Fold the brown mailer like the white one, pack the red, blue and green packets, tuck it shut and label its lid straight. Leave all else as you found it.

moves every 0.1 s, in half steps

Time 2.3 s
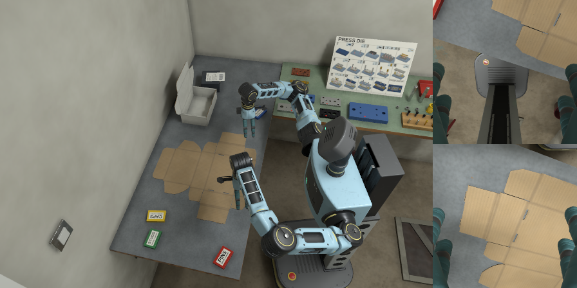C553 R518821515500600500509500400112t519434631i519566631m481566631r481434631e579799546 L506814417500600500491500600112t519566631i519434631m481434631r481566631e534771347

R501498498 L503498499
R501494498 L504496498
R504486498e500486500 L502486497e499488502
R504472498e500472500 L502472497e499472502
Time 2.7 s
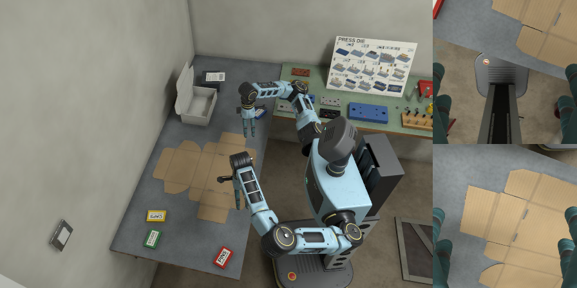C553 R518820515500600500509500400112t519434631i519566631m481566631r481434631e579799546 L506812417500600500491500600112t519566631i519434631m481434631r481566631e534770347

R504456498e500456500 L501456498e499456502
R501442498e497446501 L503442499e501446503
R501432498e496440500 L503434499e500442504
R501432498e496440500 L503434499e501442503
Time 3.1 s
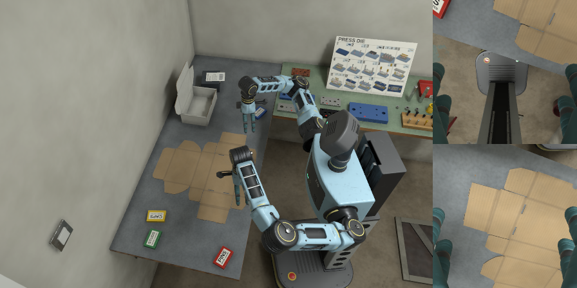C553 R518810515500600500509500400112t519434631i519566631m481566631r481434631e579791546 L506803417500600500491500600112t519566631i519434631m481434631r481566631e535762347

R504438498e497442501 L502438497e499444502
R504440498e500442500 L502440497e499444502
R504442498e500442500 L502442497e499444502
R503444499e500442500 L503444499e499444502
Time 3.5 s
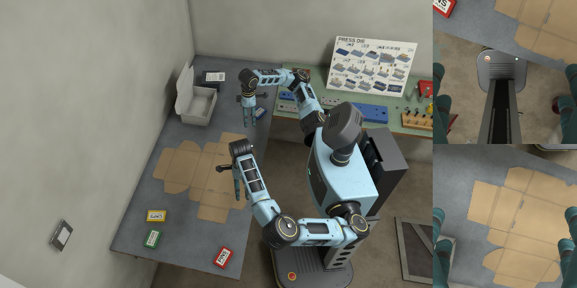C553 R518801515500600500509500400112t519434631i519566631m481566631r481434631e579781546 L506794417500600500491500600112t519566631i519434631m481434631r481566631e535752347

R501444498e500442500 L503444499e499444502
R501440498e498442499 L503442499e499442502
R502438497e498440499 L502440497e500442500
R504440498e500440500 L502440497e500442500
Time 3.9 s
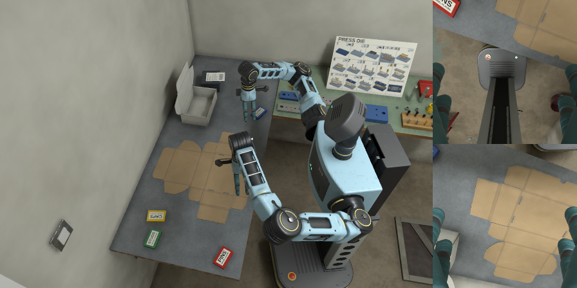C553 R518792515500600500509500400112t519434631i519566631m481566631r481434631e578771546 L506784417500600500491500600112t519566631i519434631m481434631r481566631e535742347

R504444498e500442500 L502444497e500444500
R504454498e503448499 L504454498e498448499
R501466498e503458499 L504466498e498460499
R501480498
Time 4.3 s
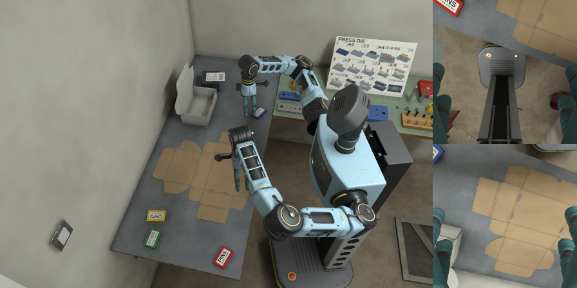C553 R518783515500600500509500400112t519434631i519566631m481566631r481434631e579762546 L506776417500600500491500600112t519566631i519434631m481434631r481566631e534733347

hold
hold
hold
hold
B502498500
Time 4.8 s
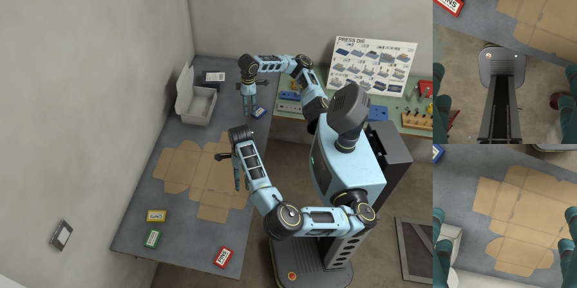C553 R518783515500600500509500400112t519434631i519566631m481566631r481434631e579761546 L506775417500600500491500600112t519566631i519434631m481434631r481566631e534732347

B503497500
hold
L500500500
hold
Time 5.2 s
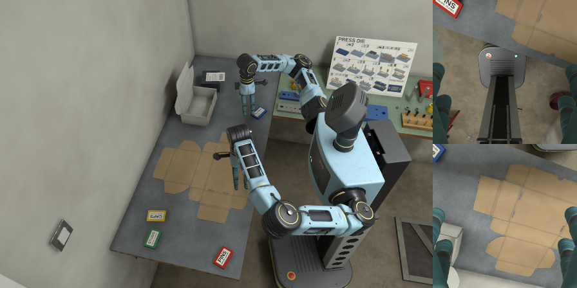C553 R516783516500600500509500400112t519434631i519566631m481566631r481434631e578761547 L504775418500600500491500600112t519566631i519434631m481434631r481566631e534732348

hold
hold
hold
hold
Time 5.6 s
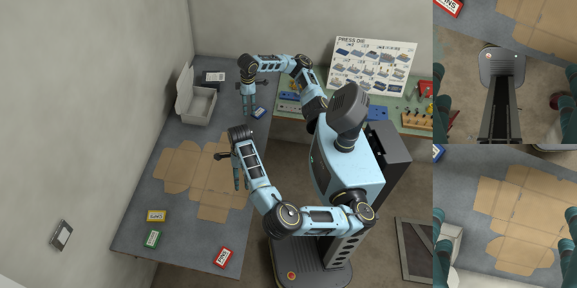C553 R517783516500600500509500400112t519434631i519566631m481566631r481434631e578761547 L505775418500600500491500600112t519566631i519434631m481434631r481566631e534732348

B500499497
B500498485
B499496468
B499494452
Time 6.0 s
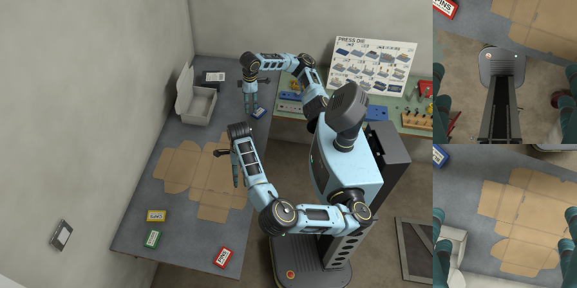C553 R521783520500600500504500400112t519434631i519566631m481566631r481434631e584761549 L505775423500600500496500600112t519566631i519434631m481434631r481566631e530732352

B499492441
B499491436
B498491438
B498492444
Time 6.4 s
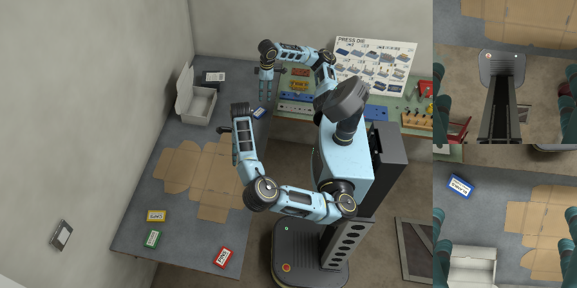C553 R542783539500600500485500401112t519434631i519566631m481566631r481434631e609761555 L507775447500600500514500599112t519566631i519434631m481434631r481566631e519732371

B499494456
B500496472
B500499489
hold
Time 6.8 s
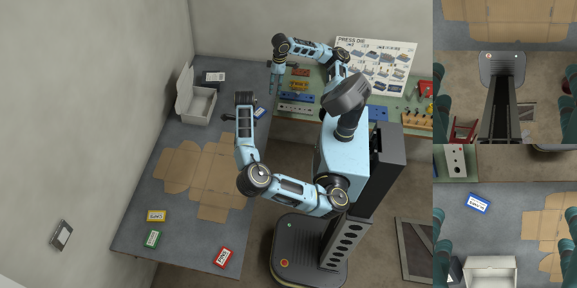C553 R553783546500600500476500403112t519434631i519566631m481566631r481434631e621761556 L511775457500600500524500597112t519566631i519434631m481434631r481566631e515732381

hold
hold
hold
hold
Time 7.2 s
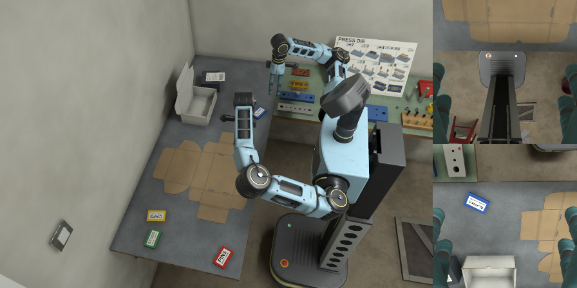C553 R553783546500600500477500403112t519434631i519566631m481566631r481434631e621761556 L510775457500600500523500597112t519566631i519434631m481434631r481566631e515732381

hold
hold
hold
hold
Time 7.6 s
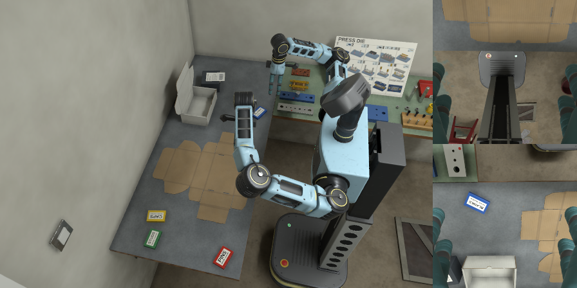C553 R553783546500600500476500403112t519434631i519566631m481566631r481434631e621761556 L510775457500600500523500597112t519566631i519434631m481434631r481566631e515732381

hold
R496496495t500501500i500499500m500499500r500501500 Lt500499500i500501500m500501500r500499500
R461480483501500503500t500512500i500488500m500488500r500512500 Lt500488500i500512500m500512500r500488500
R422460471 Lt500488500
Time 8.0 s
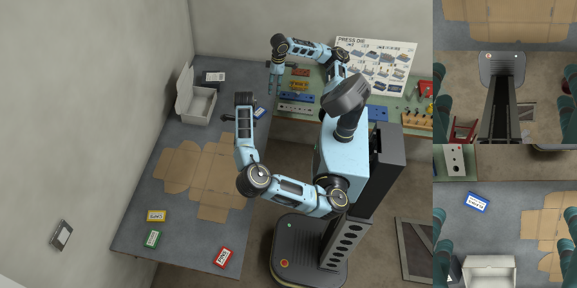C553 R552783546500600500476500403112t519435631i519565631m481565631r481435631e619760556 L510775457500600500523500597112t519565631i519435631m481435631r481565631e515732381

R394444463501500506500t500511499i500489499m500489499r500511499 Lt500489500i500511500m500511500r500489500
R381440457503500507500t500511499i500490499m500490499r500510499e403404494 Lt500489500i500511500m500511500r500489500
R379438456502500508500t500512500i500489500m500489500r500511500e401402481 Lt500489500i500511500m500511500r500489500
R379436456502500508500t500513500i500488500m500488500r500512500e402400468 Lt500489500i500511500m500511500r500489500
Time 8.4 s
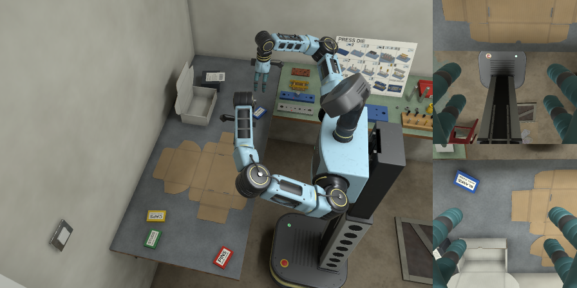C553 R535774540498600501477500403082t519452631i519550631m481550631r481450631e603744556 L510775457500600500523500597082t519548631i519450632m481450632r481550632e515732381

R381436457501500510500t500513500i500488500m500488500r500512500e407404457 L506498499501498498500t500489500i500511500m500511500r500489500
R381436457503500511500t500512500i500488500m500488500r500512500e403414447 L508500503503494495500t500489500i500511500m500511500r500489500
R385442457t500512500i500488500m500488500r500512500 L520508517510482480500t500489500i500511500m500511500r500489500
R394450458502500508500t500505500i500488500m500488500r500512500 L536514534515468465500t500489500i500511500m500511500r500488500
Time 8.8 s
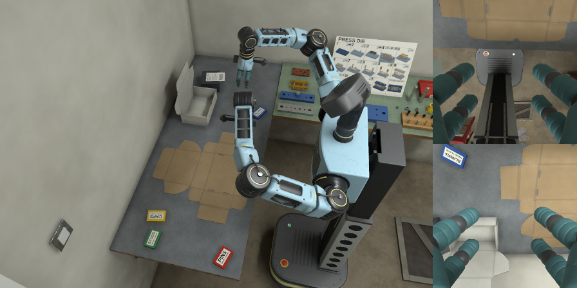C553 R512763533494600502477500403048t519470631i519534631m481534631r481466631e587730548 L511776458504600502520498598052t519533632i519464632m481464632r481536632e515733381

R422476463502500508500t500505500i500495500m500495500r500505500 L546516547521454452500t500495500i500506500m500506500r500494500
R454506472502500508500i500495500m500495500r500505500 L550514557521446443500t500496499i500506499m500506499r500494499
R500544481502500508500t500507499i500490498m500490498r500510498 L548506560521440440500t500496499i500504499m500504499r500495499
R538574488t500501500i500497500m500497500r500503500 L542498561517438438500t500490498i500513497m500513497r500486497
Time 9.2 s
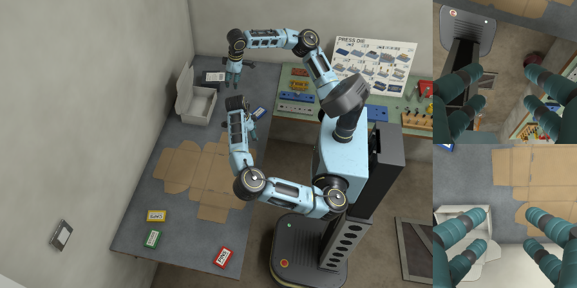C553 R502763528491600503476500403034t519475631i519526631m481526631r481474631e580727543 L519778467530594518489485598037t519526631i519472631m481472631r481528631e513740383

R565596493 L533492560515438438500t500497499i500505499m500505499r500495499
R578608496501500503500 L524488560513438437500t500503501i500500501m500500501r500501501
R583614495 L513484560510436438500
R583616495499500502500e571576541 L502480558508436437500i500497501m500497501r500504501
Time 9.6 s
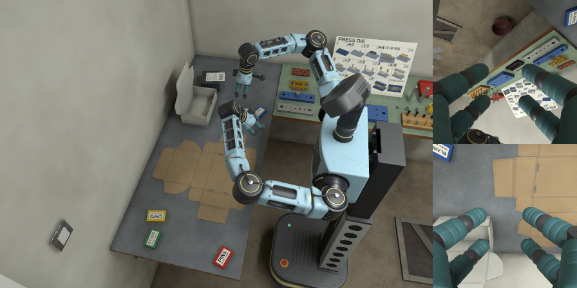C553 R513780528488599504476501403034t519475631i519525631m481525631r481475631e591735551 L524776479551577539450489586032t519524631i519476631m481476631r481524631e511748383

R584616493499500502500 L490478555504436437500t500501500
R583616495 L482476552504438437500
R583614495501500503500 L471476550501438437500
R583614495 L463478548501438437500
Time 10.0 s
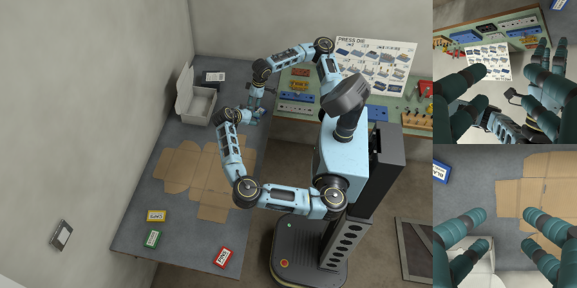C553 R525798527487599503476500403034t519475631i519525631m481525631r481475631e604749557 L522772488557559558425509565034t519525631i519475631m481475631r481526631e510754382

R583614495 L454480544499438436500
R583614495500500500500 L446482542498438435500
R583614495500500500500e586592483 L437488537498440435500
R583614495501500503500e597602468 L431490532498440435500
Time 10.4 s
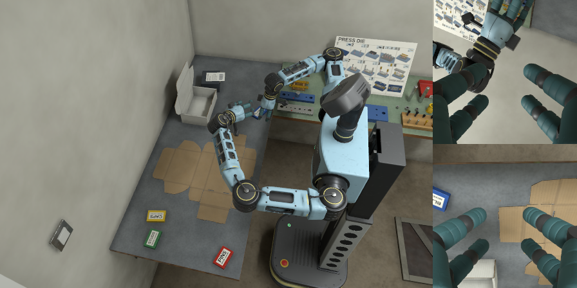C553 R541820527486599504476500403034t519475631i519525631m481525631r481475631e619763556 L513768497549537579416544532034t519525631i519475631m481475631r481526631e510758381

R583614495e602612450 L424496528498440435500
R584614493e605606433 L418500522496440434500
R584614493502500501500e606598415 L413506515496442434500
R583616495502500501500e605592395 L408512509496442434500
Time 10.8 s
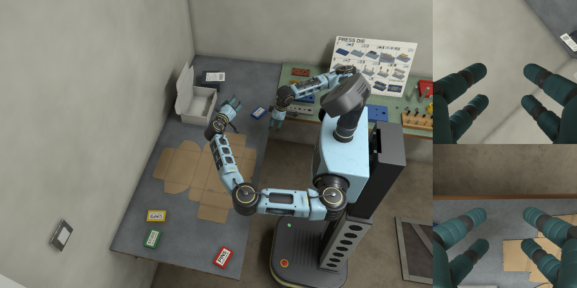C553 R554840527484599503477499403034t519475631i519525631m481525631r481475631e637782546 L499768502531523592433574504034t519525631i519475631m481475631r481526631e510761380

R583614495502500501500e599576385 L405518502496442434500
R578612496502500501500e585558386 L403524497496442434500
R559600496502500501500e559544405 L401530488498442435500
R532582498503500502500e528532440 L400536483498440435500
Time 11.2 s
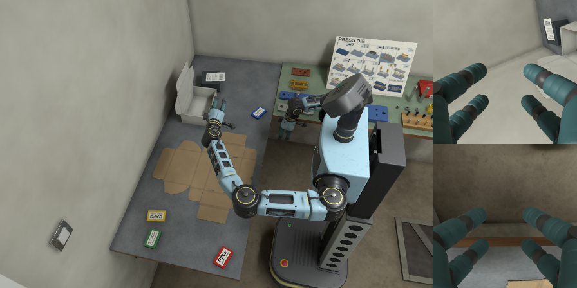C553 R567859527483598504477499403034t519475631i519525631m481525631r481475631e652793527 L482772502507518598468594485034t519525631i519475631m481475631r481526631e509761378

R487552502502500504500 L400544476498440435500
R446526507 L401550470498440435500
R407502510501500503500 L405556463499440436500
R382486512501500503500e393556544 L409560458501440434500
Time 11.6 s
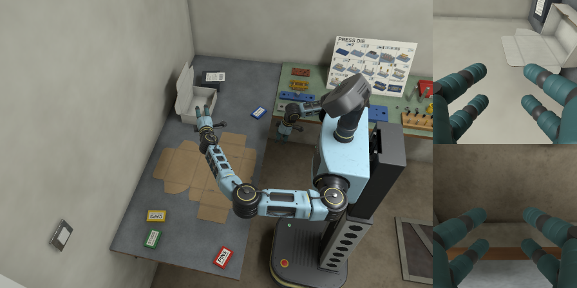C553 R560865527481598504477500403034t519475631i519525631m481525631r481475631e646799527 L465780498481521596512597481034t519525631i519475631m481475631r481526631e509758378

R368474512502500504500 L414566449501440434500
R364470510501500506500 L418570442499440436500
R362468511501500506500 L425574435501438437500
R362470511501500506500e365538509 L431578429500438439500
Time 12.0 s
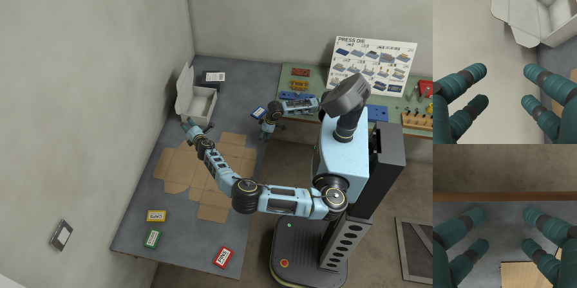C553 R538862530480598505477500403034t519475631i519525631m481525631r481475631e625808533 L450792490459532585552585493034t519525631i519475631m481475631r481526631e510752379

R362470511501500506500e365534499 L439580424500438439500
R362470511501500506500e365524490 L446582420500436439500
R361468508e364512484 L455584416502434440500e515464544
R364468507501500506500e366502481 L464584414501434442500e516470550
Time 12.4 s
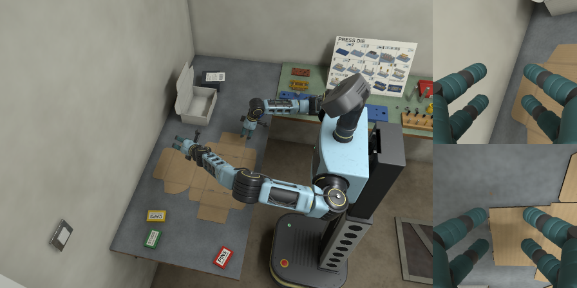C553 R514857532478597506476501403034t519475631i519525631m481525631r481475631e603812532 L439807477445549568577561518034t519525631i519475631m481475631r481526631e512745385

R371470507e375492477 L474582416500438446500e513484541
R380474508501500506500 L482574418502442452500e506498525
R381474506500500507500 L494574419502442452500e495520497
R375474508 L506580414501438449500e486542473
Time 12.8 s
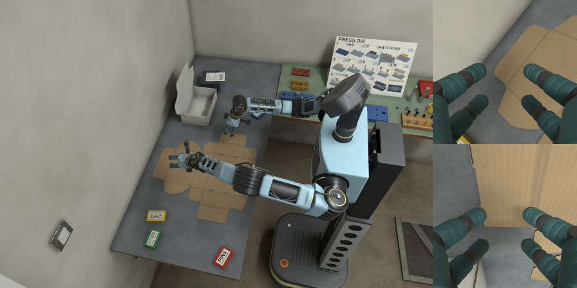C553 R493853534476597506476500403034t519475631i519525631m481525631r481475631e582810529 L435820462442565549580536547034t519525631i519475631m481475631r481526631e512744388

R381474506501500506500 L515584411500434446500e482560456
R396478504 L522584408499432445500e484568453
R426484501 L529580407499430445500e487574457
R461490499 L536576407498430447500e492564467
